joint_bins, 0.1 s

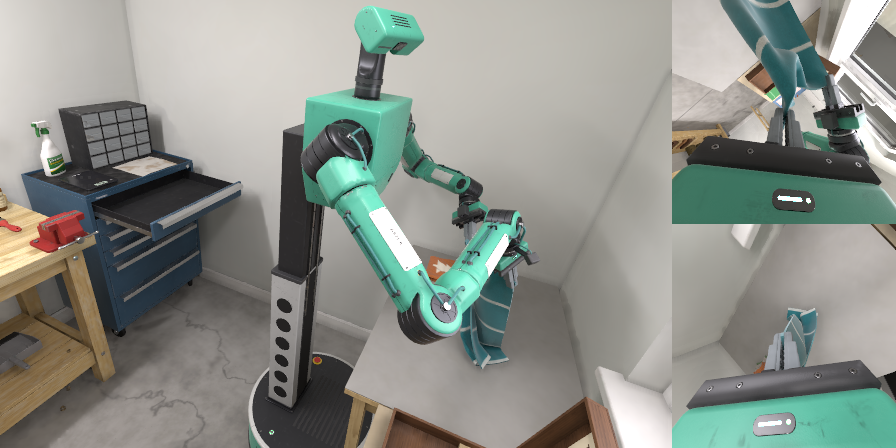R joints 53 23 -68 110 40 -87 -69, 562 0 1173, 39 21 -90, -52 -75 -40, 3. L joints 11 56 -32 131 79 -46 -87, 428 133 1199, 24 -81 -54, 67 -26 70, 5. Torso joints 937. Base. Camera 384 -972 1740, -32 82 -47, 91 41 10

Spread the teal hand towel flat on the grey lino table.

126 131 133 135 124 127 140 0 134 128 129 125 137 123 123 0 128 128 128 128
